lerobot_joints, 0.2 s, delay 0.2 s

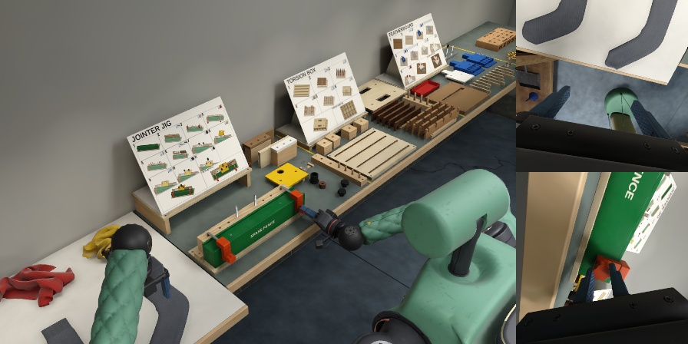R joints 48 65 -78 126 -37 -63 -22, 742 -300 52, 100 0 2, -2 56 83, 26. L joints 102 77 -85 121 101 -103 45, 599 450 273, 0 0 -100, 0 -100 0, 110. Torso joints 632. Base. Camera -220 821 1264, 60 -56 -58, -69 -72 -3
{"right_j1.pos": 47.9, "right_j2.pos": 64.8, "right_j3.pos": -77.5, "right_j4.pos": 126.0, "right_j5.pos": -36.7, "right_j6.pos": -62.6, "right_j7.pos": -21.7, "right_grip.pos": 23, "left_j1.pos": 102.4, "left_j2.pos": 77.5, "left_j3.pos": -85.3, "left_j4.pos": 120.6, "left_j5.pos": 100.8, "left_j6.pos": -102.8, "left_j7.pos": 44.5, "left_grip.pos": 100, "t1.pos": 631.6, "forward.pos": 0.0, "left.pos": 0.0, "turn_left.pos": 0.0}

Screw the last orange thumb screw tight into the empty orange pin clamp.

{"right_j1.pos": 39.2, "right_j2.pos": 63.7, "right_j3.pos": -67.4, "right_j4.pos": 125.9, "right_j5.pos": -36.6, "right_j6.pos": -59.8, "right_j7.pos": 28.2, "right_grip.pos": 11, "left_j1.pos": 102.4, "left_j2.pos": 77.5, "left_j3.pos": -85.3, "left_j4.pos": 120.6, "left_j5.pos": 100.8, "left_j6.pos": -102.9, "left_j7.pos": 44.5, "left_grip.pos": 100, "t1.pos": 631.2, "forward.pos": 0.0, "left.pos": -0.1, "turn_left.pos": 0.0}
